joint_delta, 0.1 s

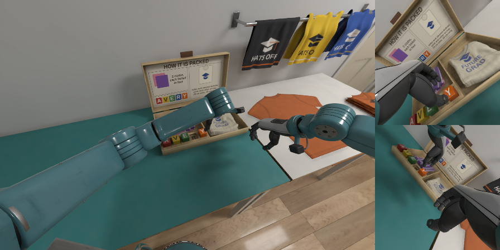R joints 84 58 -87 110 68 -48 19, 519 -201 897, 1 1 -100, 78 62 1, 37, tips 15 21 124, 21 73 125, 4 73 125. L joints 66 -1 -60 76 11 -103 80, 585 17 888, 0 0 -100, -88 -48 0, 39, tips 15 -19 124, 21 -74 125, 4 -74 126. Torso joints 272. Base. Head 10 47. Camera 161 13 1327, 68 12 -73, 17 -99 0

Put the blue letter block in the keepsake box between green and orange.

R501499500501498498502499t500500500i500500500m500500500 L486535507559504477496503t500502500i500497500m500498499 B500500500
